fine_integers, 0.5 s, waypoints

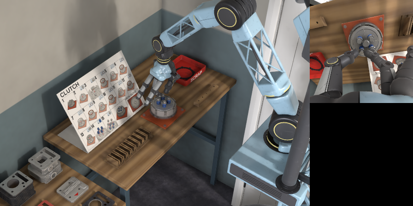R 668 14 120, 0 -1 -100, 20 98 -1, 15, tips 0 -20 176, 30 125 157, 0 18 178, -30 125 157. Base. Camera -359 1367 1486, 48 -60 -65, -78 -63 1
66807,1436,11992,3151,31236,-113,1454,0,-1999,17590,3034,12450,15664,0,1785,17826,-3034,12478,15670,0,0,0

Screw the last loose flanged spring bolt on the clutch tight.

66868,1447,11886,-11671,29093,12,1465,0,-2028,17595,3034,12457,15656,0,1772,17831,-3034,12484,15663,2,1,-1
